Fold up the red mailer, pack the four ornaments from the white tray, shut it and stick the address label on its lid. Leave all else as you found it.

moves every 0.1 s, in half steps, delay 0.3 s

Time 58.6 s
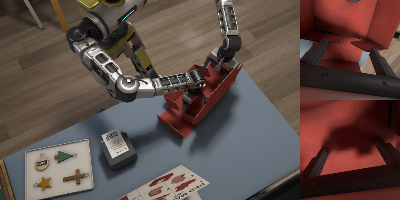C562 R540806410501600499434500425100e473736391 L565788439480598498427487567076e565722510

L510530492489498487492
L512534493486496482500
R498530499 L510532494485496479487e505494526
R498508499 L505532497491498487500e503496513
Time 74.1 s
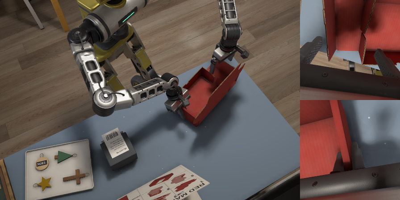C562 R531805393534589469433499426009e452737377 L574783447497600496425495435110e565714519

L502562499
L502560499
L501538498
hold
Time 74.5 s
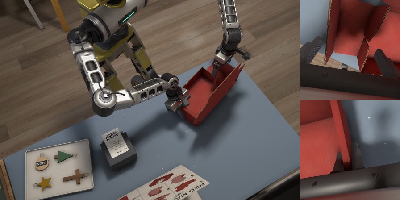C562 R531805393534589469433499426009e452737377 L575791447496600496434495425110e566717517

L502502499
hold
L502506499
L500526492
L498548485
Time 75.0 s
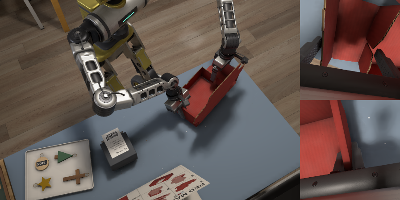C562 R531805393534589469433499426009e452737377 L575796447496600496434495425110e566719517

L495552486502502501500
L493542488
L492526490500500500500e497504482
L494514490e497502487
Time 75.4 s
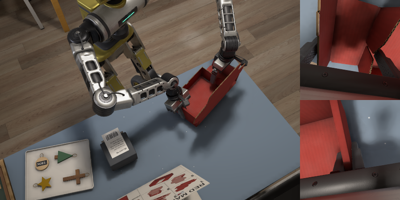C562 R531805393534589469433499426009e452737377 L575801445496600496434494425110e566722514

L496502493e499500496
L497494495e500496500
L499482496
L500474494
